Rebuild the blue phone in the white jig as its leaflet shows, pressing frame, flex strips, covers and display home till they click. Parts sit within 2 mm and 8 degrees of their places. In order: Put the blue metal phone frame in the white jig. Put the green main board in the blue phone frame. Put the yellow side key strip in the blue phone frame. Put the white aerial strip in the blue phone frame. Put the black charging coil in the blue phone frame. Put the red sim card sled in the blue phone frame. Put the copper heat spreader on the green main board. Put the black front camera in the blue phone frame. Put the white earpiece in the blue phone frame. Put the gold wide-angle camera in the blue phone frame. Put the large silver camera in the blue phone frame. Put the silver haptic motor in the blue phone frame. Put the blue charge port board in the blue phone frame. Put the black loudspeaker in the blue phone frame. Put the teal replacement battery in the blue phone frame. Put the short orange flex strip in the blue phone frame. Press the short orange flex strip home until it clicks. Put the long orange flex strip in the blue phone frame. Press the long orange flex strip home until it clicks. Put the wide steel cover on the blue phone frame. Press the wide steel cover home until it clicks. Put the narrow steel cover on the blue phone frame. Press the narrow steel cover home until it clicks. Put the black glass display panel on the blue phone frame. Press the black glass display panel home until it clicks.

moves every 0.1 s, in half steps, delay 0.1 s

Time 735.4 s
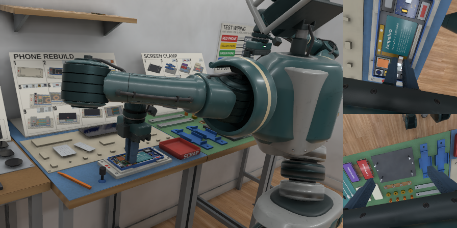C518 R587553549500600500425500433110e657524561 L481611462499600499566500425009e464538392

hold
hold
hold
L502504500
L502510500
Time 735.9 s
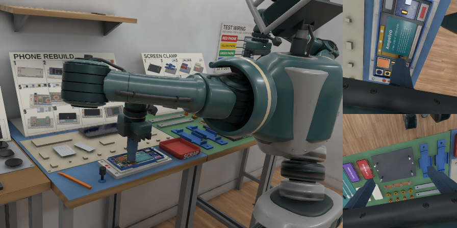C518 R587553549500600500425500433110e657524561 L481611463499600499566500425000e464538393

L500518500
L498522500
L498522500
L500522500
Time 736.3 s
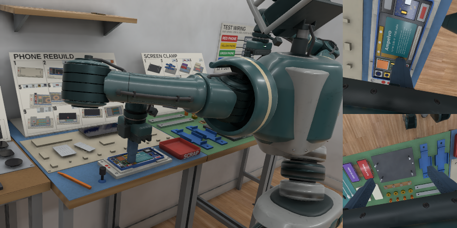C518 R588553549500600500426500433110e657524561 L482612463498600499566500425000e464538393

hold
hold
hold
hold
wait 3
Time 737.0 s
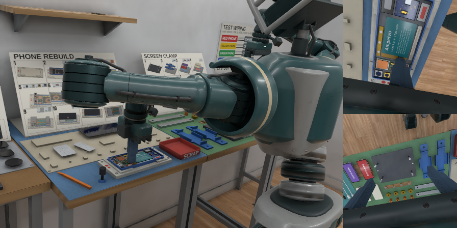C518 R588553549500600500425500433110e657524561 L482612463498600499566500425000e463538393

hold
L500502500
L500484504500500498518
L498480524500500498500
L499486546e488480553
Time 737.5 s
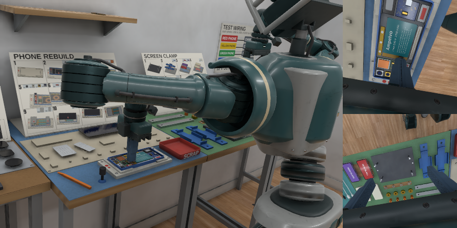C518 R587553549500600500425500433110e657524561 L481610465499600499566499425008e463538395

L495498574
L493500594
L494500604
L494500608
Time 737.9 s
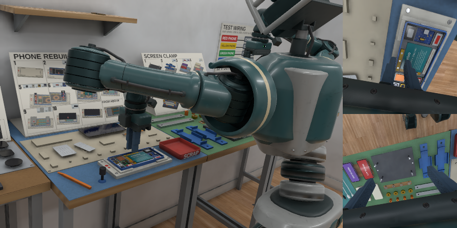C518 R587552550500600500425500433110e657524561 L480609483500600498566499425018e460534414

L492500608
L492500608
L492500608e519500600
L492500608
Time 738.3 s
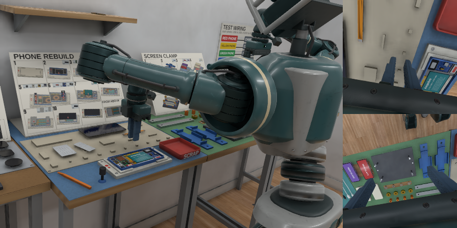C518 R587553549500600500425500433110e657524561 L479609506500600498566499425018e462535436

L492502604
L493506596
L495514574
L497522546
